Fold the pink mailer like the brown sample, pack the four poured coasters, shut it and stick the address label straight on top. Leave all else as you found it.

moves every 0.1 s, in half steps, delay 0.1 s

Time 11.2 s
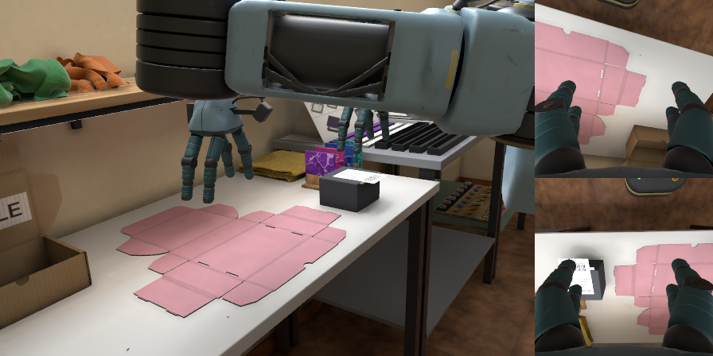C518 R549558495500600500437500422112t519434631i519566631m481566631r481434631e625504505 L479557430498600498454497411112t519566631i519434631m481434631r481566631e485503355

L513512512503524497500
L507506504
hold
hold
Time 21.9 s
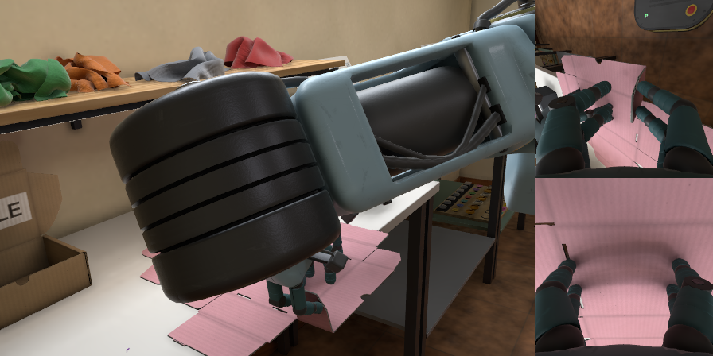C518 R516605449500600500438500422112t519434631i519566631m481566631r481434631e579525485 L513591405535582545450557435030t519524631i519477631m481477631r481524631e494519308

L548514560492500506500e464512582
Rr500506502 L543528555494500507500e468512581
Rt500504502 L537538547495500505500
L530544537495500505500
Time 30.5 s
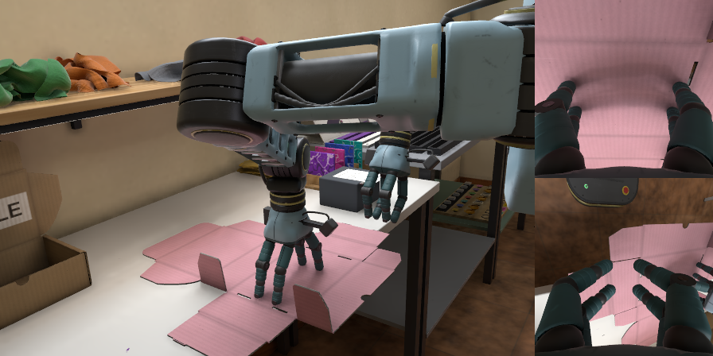C518 R552589466476592468444460428026t519478631i519521631m481521630r481480631e636518504 L505605437500600500439500421112t518567631i519434631m481434631r481567631e489516370

R527508493471500523500
R527510493471500523500 Lt501498501
R522508495476500519500 Lr500498501
R513504497484500512500
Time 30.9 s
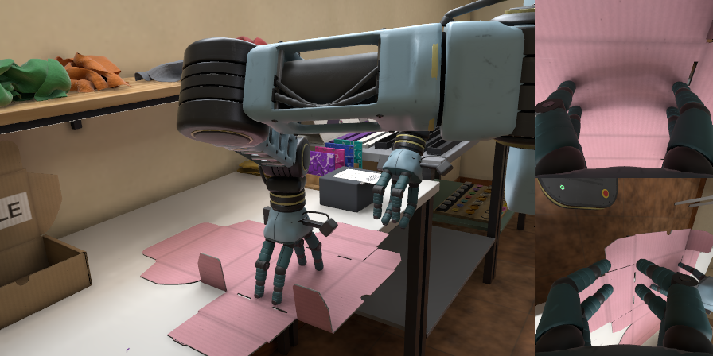C518 R557590464465582454450442435029t519477631i519523631m481523631r481477631e647520501 L505605437500600501439500421112t518567631i519434631m481434632r481567631e489516370

Lm500499499r500497501
hold
R501500498 Lt500498501
Li500501501
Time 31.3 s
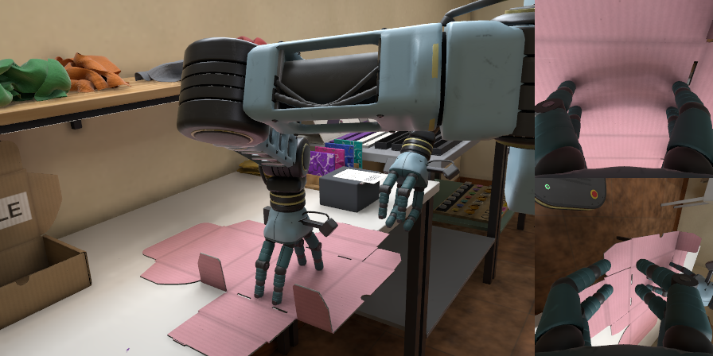C518 R558591464460576449453436439030t519477631i519523631m481523631r481477631e650520500 L505605437499600501439500421112t519567631i519434631m481434631r481566631e489516370

Lm500500499
Lt500497500i500501501
hold
R496500499
Lr500497502
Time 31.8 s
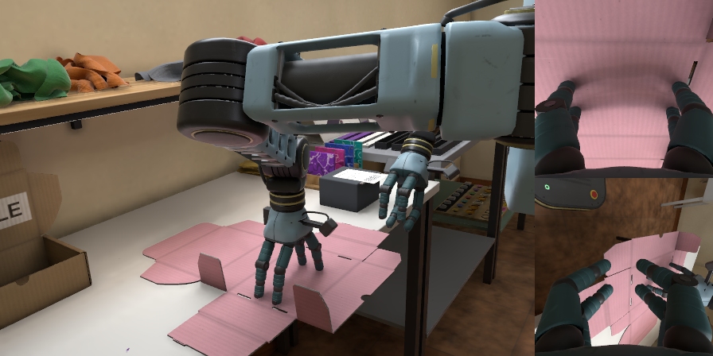C518 R558591464461576449453435439030t519477631i519523631m481523631r481477631e650520500 L505605437500600500439500421112t519566631i519433631m481434630r481566631e489516370

Lt500498501m500500501
hold
hold
R501532498
R501562498 Li500502500r500496501
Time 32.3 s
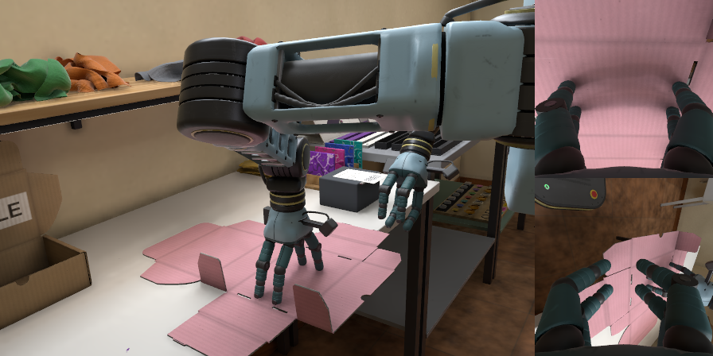C518 R558591464461576449453435439030t519477631i519523631m481523631r481477631e650520500 L505605437500600500439500421112t519566631i519433631m481434631r481567631e489516370

R501584498e471522507 Lt500498501
R499584498e465522507 Lt500498502
R493568488e463522507 Li500502501m500501500
R483546477
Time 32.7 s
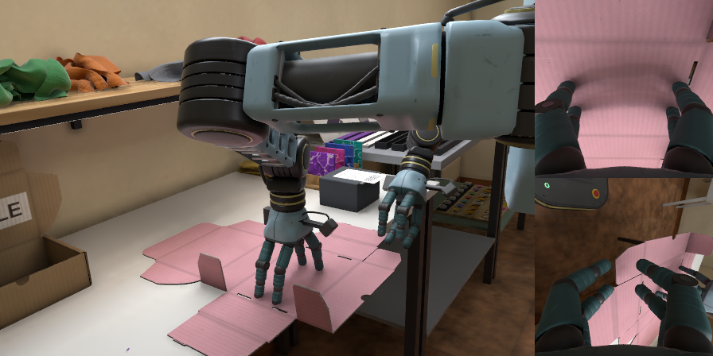C518 R558602464461576449454435440030t519477631i519523631m481523631r481477631e646523501 L505605437499600500439500421112t519566631i519434631m481433631r481566631e489516370

R472524464
R466506456 Lt500497501i500502501
R472480464502502499500
R481458476503502497500
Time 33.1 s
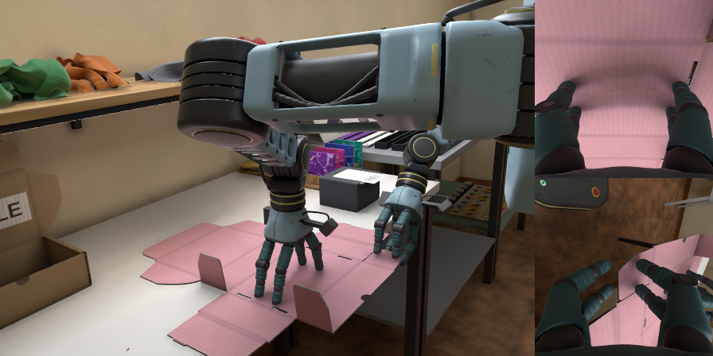C518 R555607459461576449454435439030t519477631i519523631m481523631r481477631e640526502 L505605437499600500439500421112t519567632i519434631m481434631r481566631e489516371

R486440482505500495500 Lr500496501
R486432482507500496500 Lt500497501m500501501
R479432472507500496500
R471438461508500494500
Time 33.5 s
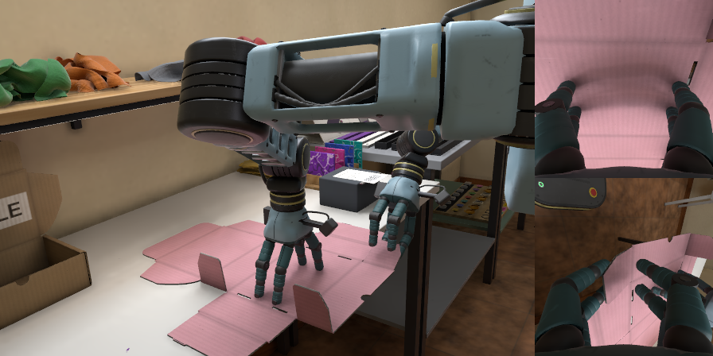C518 R552600456462578451452438438030t519477631i519523631m481523631r481476631e639524503 L505605437500600500439500421112t519566631i519434631m481434631r481566631e489516371

R461450450508500494500 Lr500496502
R455464443508500494500t500501500r500501499
R452480438508500494500e414498504 Li500503502
R453496436508500494500e407500500 Lt500497501
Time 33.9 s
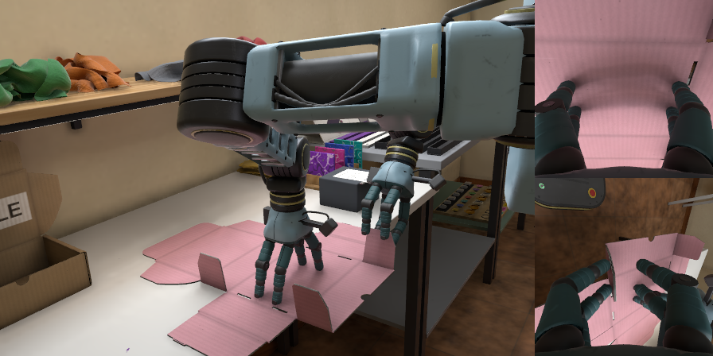C518 R547591449465582455450442435030t519476631i519523631m481523631r481476631e632522504 L505605437500600500439500421112t519566631i519434631m481434631r481566631e489516371

R454514440508500494500r500502499 Lt499497500
R457528443508500494500r500501500 Li500503501
R465540453507500496500
R473544462505500495500 Lt500497501i500504501m500502501
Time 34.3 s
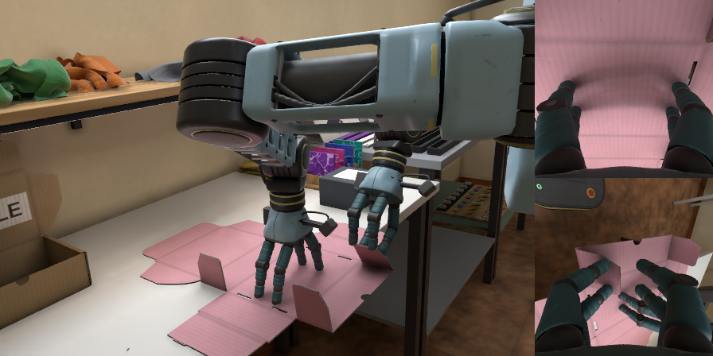C518 R539592440468585458448447433030t519476631i519523631m481523631r481477631e617523504 L505605437500600500439500421112t518566631i519433631m481433631r481566631e489516370

R482540475t500501500
R494524484
R524492488499500502500
R557464486494500507500 Lm500502500
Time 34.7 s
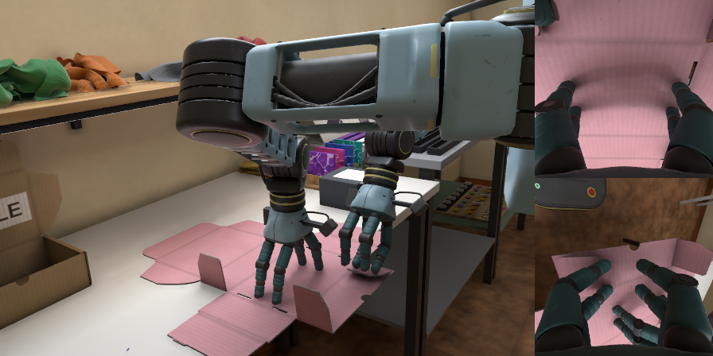C518 R536598435470587460447450432029t519477631i519523631m481523631r481477631e609526502 L505605437500600501439500421112t518566630i519433631m481433631r481566631e489516370

R592470479489500510500r500499500
R610496473484500512500t500499500 Lm500503500
R594548479e588520503 Lt500497502r500495502
R559586495e547532494 Li500504501
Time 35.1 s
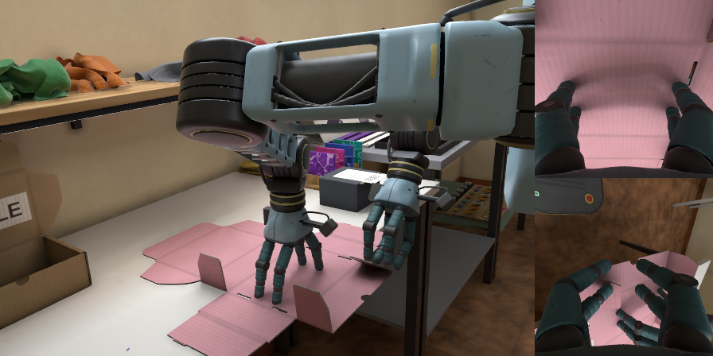C518 R547595432466584457449445434029t519477631i519523631m481523631r481477631e621526504 L505605437499600500439500421112t518566630i519433631m481434631r481566631e489516370

R515584514e508526494 Lm500502501
R482558528498500499500e483512495
R470520527 Lm500502502
R476492521500500500500 Li500504502
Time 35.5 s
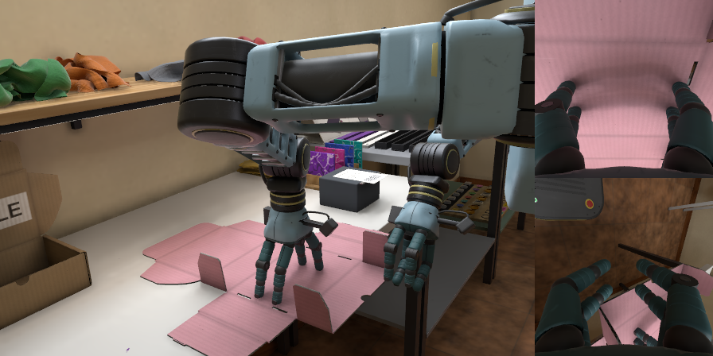C518 R553606433464581454450441436030t519477631i519523631m481523631r481477631e626530503 L505605437499600500439500421112t518566631i519434631m481434630r481567631e489516371

R482466512r500501500
R490446508
R485434509
R477428515r500504500
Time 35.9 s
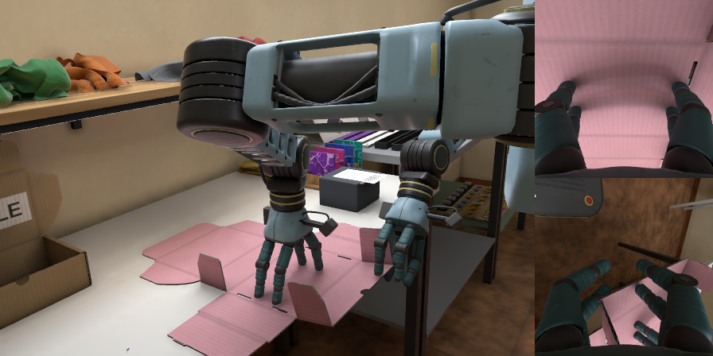C518 R550603436464581454450441436030t519477631i519523631m481523631r481474631e625527503 L505605437499600500439500421112t518566631i519434631m481434631r481566631e489515371

R465432522r500507499
R457440530r500509499
R452452535r500511498
R454462533r500512498
